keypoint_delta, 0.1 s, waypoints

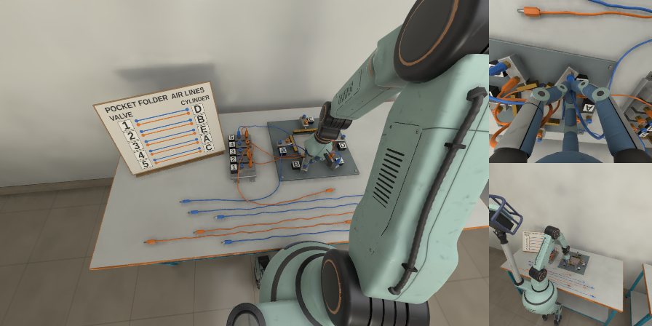R 260 648 388, 0 100 1, -97 -1 24, 1, tips 0 -7 148, 8 5 148, -8 5 149. Base. Head -5 60. Camera 1551, 0 86 50, 100 0 0

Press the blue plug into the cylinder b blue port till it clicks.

R501512500495499501503500499t500502498i494497498m503497498 B500500500 E498499
